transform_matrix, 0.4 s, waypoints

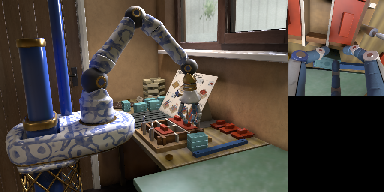R 485 -63 96, 5 0 -100, 96 -29 5, 33, tips 0 -24 146, 21 13 146, -21 12 147. Base. Camera -98 -1037 468, 33 92 -21, 94 -35 -4
matrix: 0.291 0.955 0.052 0.485 0.957 -0.292 0.002 -0.063 0.017 0.050 -0.999 0.096; gripper: 0.033; thumb: 0.000 -0.024 0.146; index: 0.021 0.013 0.146; middle: -0.021 0.012 0.147
base: 0.000 0.000 0.000

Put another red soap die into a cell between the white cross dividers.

matrix: 0.061 0.990 0.128 0.647 0.998 -0.062 -0.002 -0.052 0.006 0.128 -0.992 0.080; gripper: 0.032
